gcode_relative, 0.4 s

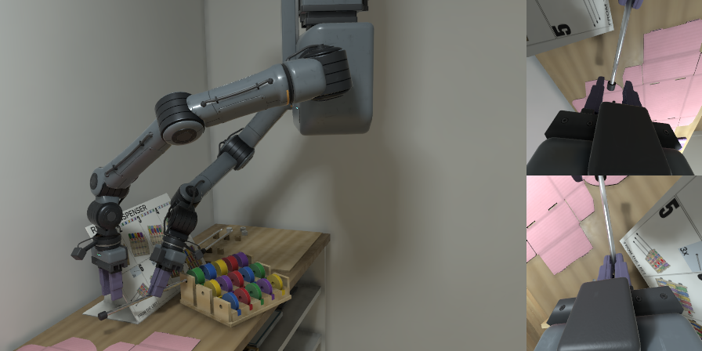R 489 73 86, 36 34 -87, 69 -72 1, 9. L 582 163 127, 0 0 -100, -70 72 0, 36. Base. Camera 205 1434 677, -2 -98 -20, -100 2 -3

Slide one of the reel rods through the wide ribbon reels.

T1 G91 G1 X-2.0 Y-1.6 Z0.3 A0.0 B0.0 C0.0 S0.4
